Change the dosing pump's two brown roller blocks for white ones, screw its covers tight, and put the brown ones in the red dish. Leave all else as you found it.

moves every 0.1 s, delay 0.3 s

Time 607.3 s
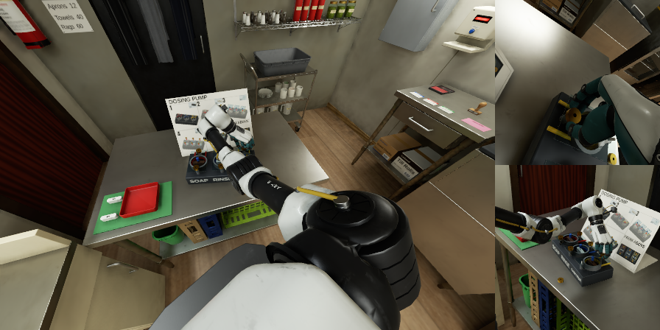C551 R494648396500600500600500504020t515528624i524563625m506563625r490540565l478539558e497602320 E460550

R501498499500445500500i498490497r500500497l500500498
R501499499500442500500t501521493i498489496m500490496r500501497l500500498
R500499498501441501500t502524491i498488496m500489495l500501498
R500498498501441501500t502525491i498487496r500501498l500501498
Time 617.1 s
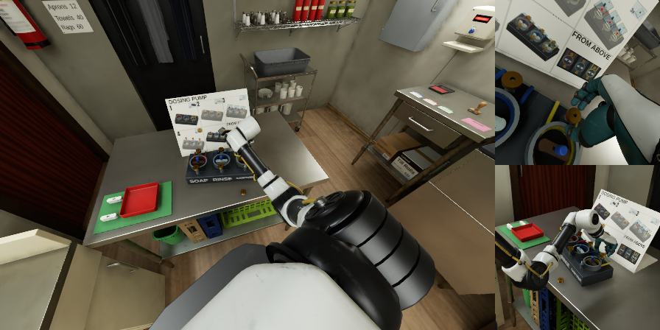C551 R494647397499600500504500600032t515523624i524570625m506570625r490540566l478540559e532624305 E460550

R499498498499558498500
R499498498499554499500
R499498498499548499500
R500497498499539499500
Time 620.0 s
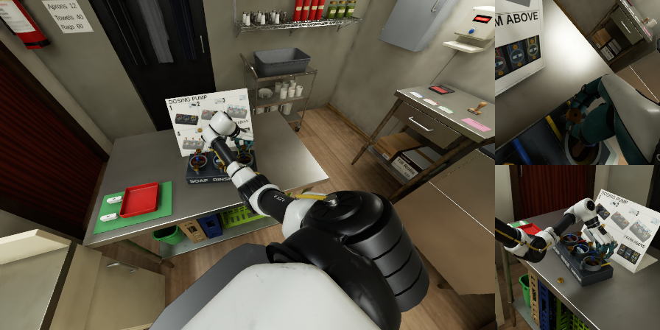C551 R494648396500600499579501562018t516529624i523563625m506562625r490540559l479540554e508617310 E460550

R499498499500442501500r500501499l500501499
R499498498500443501500i497486495
R500498498500445501500r500501499l500501499
R500498498500447501500
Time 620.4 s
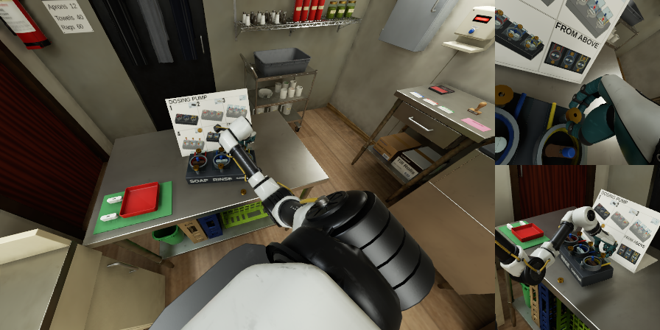C551 R494647397501600499507501600018t515529624i524562625m506561625r490541557l478540552e528624305 E460550

R500498499499449501500
R500498499499450501500
R500498499499450501500
R500498499499452500500
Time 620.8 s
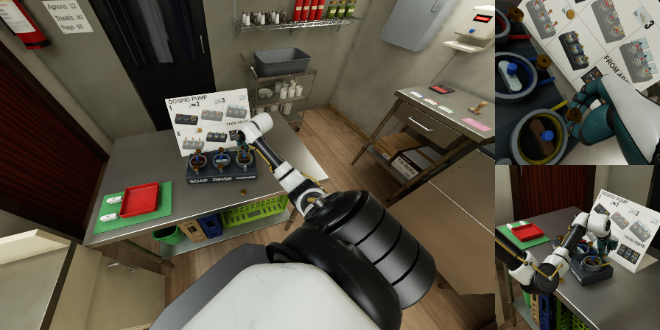C551 R493647396501600500434500575017t515530624i523563625m505561625r490542556l478542551e546618310 E460550

R500498499500454500500
R500498499500459500500
R500498498500474500500
R500498498500490500500
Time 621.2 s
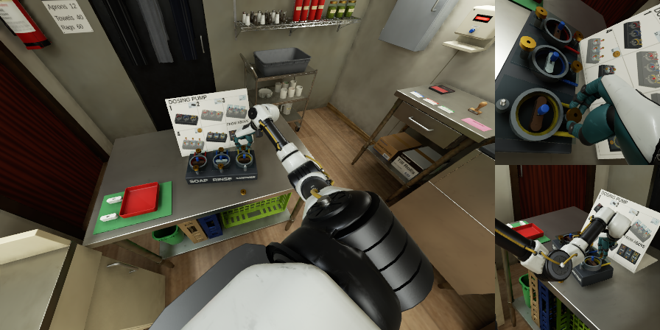C551 R494647396501600500401501514017t515530624i523563625m505561625r490542556l478542551e543608321 E460550

hold
Rt500517495i499489497m501494498r499501499
hold
Ri498489496
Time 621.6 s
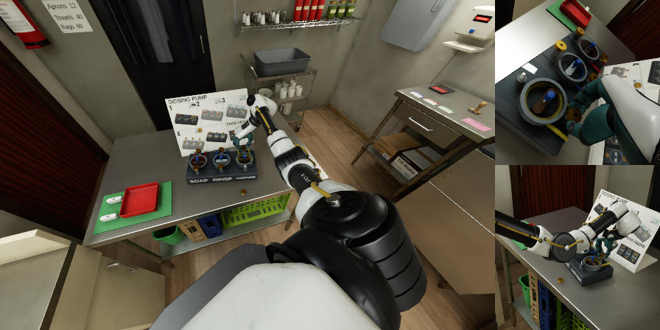C551 R494647396500600500403500476017t515530624i524563625m505561624r490542556l478542551e533601328 E460550

R500498497m500493497
R501498497
hold
hold
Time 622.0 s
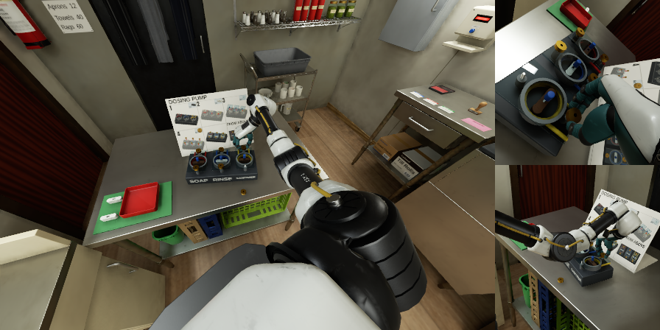C551 R494647396500600500403500476018t515529624i524562626m506562625r490543555l478542551e533601328 E460550

Rt501514496i499492498m500495498
R501498498500503500500t500504499i500498499m500498499
R501498498500518499500t500499500i500501500m500501500
R501498498500535499500t500496500i500503500m500503500
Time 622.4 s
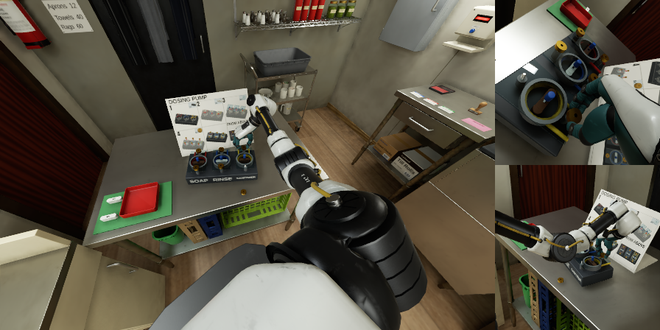C551 R494647396500600500403500476018t514529624i523562625m506562625r490543555l478542551e533601328 E460550

R501498498500544500500t500495500i499506500m500506500r500500501
R500498498500547501500t501494500i500507500m500507500r500499502l500499501
R499499498501549500500t501497500m500506499r500498506l501498505
R498499499501550500500t501500500i500502500m500503499r500499504l500499504
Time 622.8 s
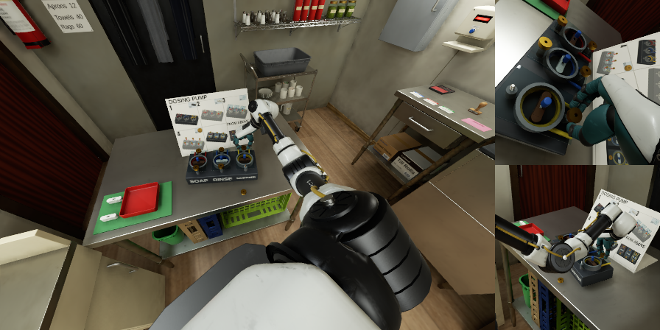C551 R494647396501600499400501508024t514526624i524565625m506566626r490543555l478542551e541606323 E460550

R498498499501551500500m500499500r500499507l501499506
R498498499500552500500
R499499498500554500500r500499505l501499504
R499499499500556499500r500500502
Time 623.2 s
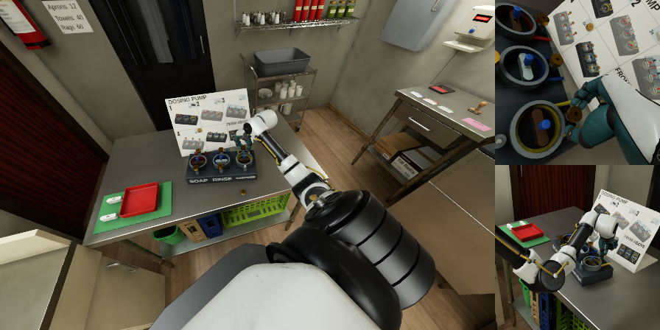C551 R494647396500600499429501570034t514523624i523571625m506572625r490541560l478540555e548615313 E460550

R499499499500558499500
R498498499500558498500
R499498499500559498500
R499498499500559498500
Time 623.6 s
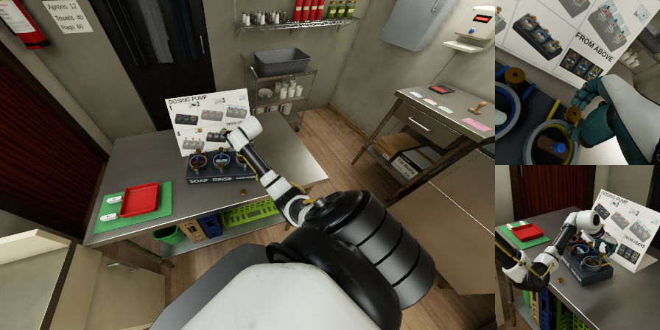C551 R494647396499600499498501600032t515524624i523571625m506570625r490540566l479539559e534624305 E460550

R499499498499559499500
R499498498499555499500
R499497498499550499500
R499497498500544499500
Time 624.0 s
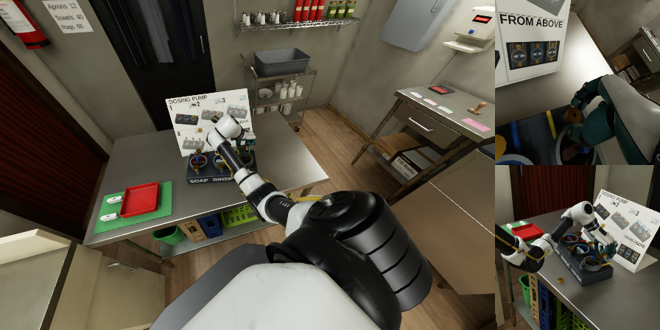C551 R494648396499600500573500568032t515524624i523571625m506570625r490541566l479539559e512620307 E460550

R500496497500528499500
hold
hold
hold
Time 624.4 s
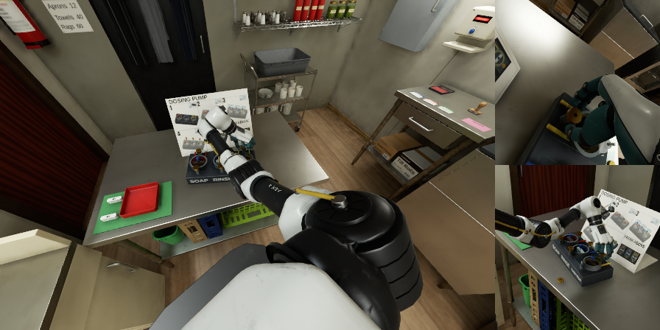C551 R494648396500600500600500508032t515524624i523571625m506570625r490541566l479539559e499605318 E460550

Rt500505500i500494500m500495500
Rt500510500i500490500
Ri500495500m500495500
Rt500498500i500495500m500495500
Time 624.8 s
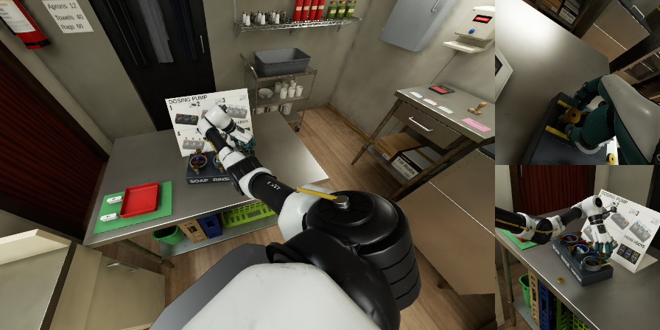C551 R494647396500600500600500504031t515524624i523571625m506570625r490541566l479539559e498602319 E460550

Rt501501500i500498500m500499500
Rt502511497i499493498m500496498r500500499l500500499
Rt503523493i499489496m499492496r500500497l500500497
Rt502519494i499492497m500494497l501500497
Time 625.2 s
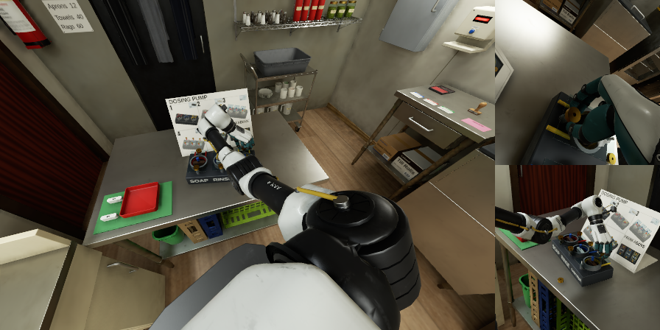C551 R494647396500600500600500504022t514527625i524564626m506564625r490541566l479539559e498602319 E460550

R500498499500497500500t503519494i499491497r500500497
R500498499500483500500t503520494i498490497m500494498r500500497l501501498
R500498499500466500500l501501498
R501498499501455500500t504524492i498487496m499491497r500500497l500500498
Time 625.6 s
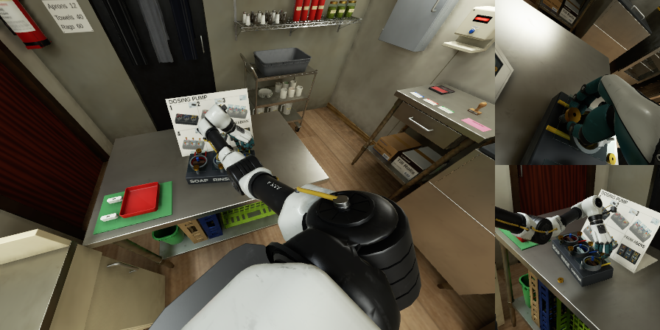C551 R494647396500600500600500504018t514529624i524563625m506562624r490540563l479539557e498602319 E460550

R501499499501447501500t504526490i498485495m499490495r500501497l500500498
R500499499500443501500l500500498
R500499499500441500500t503528490i498484495m500490496r500501497l500501498
R500499499500441500500r500501498
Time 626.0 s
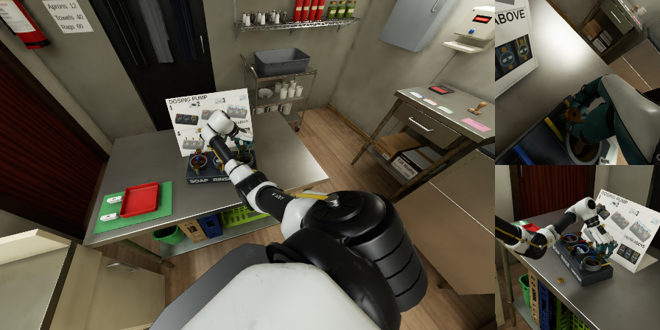C551 R494647396500600500586500551017t515530624i524563625m506561624r490540560l479540554e504613313 E460550

R499499499500441500500
R499499499500442501500r500501499l500501499
R499499498500443501500
R499499498500444501500
